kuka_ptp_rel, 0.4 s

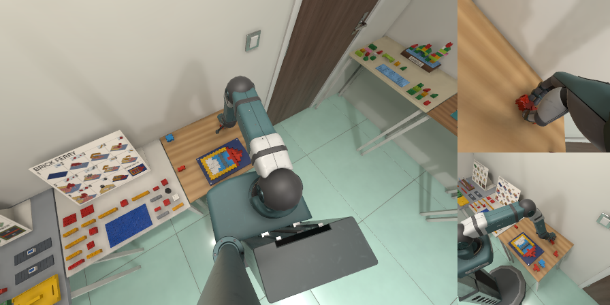R joints -1 81 85 -25 -12, 643 15 23, 5 -13 -99, 98 19 3, 22, tips 15 28 124, 21 65 125, 4 66 125. Torso joints 825. Base. Camera -2 157 994, 40 -11 -91, -27 -96 0

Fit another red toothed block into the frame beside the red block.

PTP_REL {A1 1.69, A2 0.41, A3 0.57, A4 -1.03, A5 25.86}
GRIP(17.0)
SET_thumb({thumb_x 0.0, thumb_y 1.0, thumb_z 0.2})
SET_index({index_x 0.0, index_y -1.6, index_z -0.3})
SET_middle({middle_x 0.0, middle_y -1.2, middle_z -0.3})
